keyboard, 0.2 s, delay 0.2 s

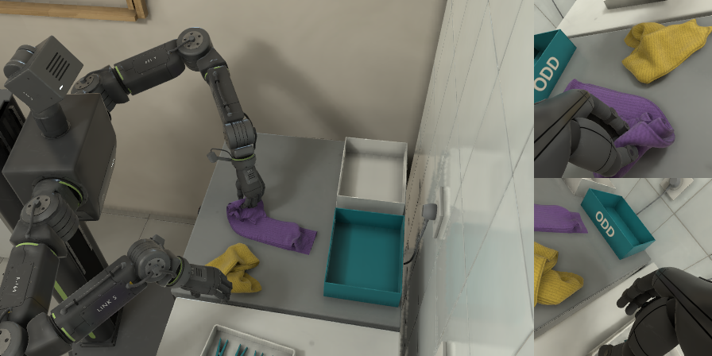R -190 1028 579, 0 100 0, 99 0 14, 44, tips 12 11 104, 18 67 105, 3 68 106, -10 68 102, -23 70 92. L -134 1106 896, -27 96 9, -54 -23 81, 3, tips 13 -33 103, 18 -49 105, 3 -48 105, -10 -44 102, -23 -46 92. Base. Camera 1160, -5 75 66, 100 6 0

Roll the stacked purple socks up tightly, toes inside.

L> d2 r1 s2 i6 q1 j5 x3
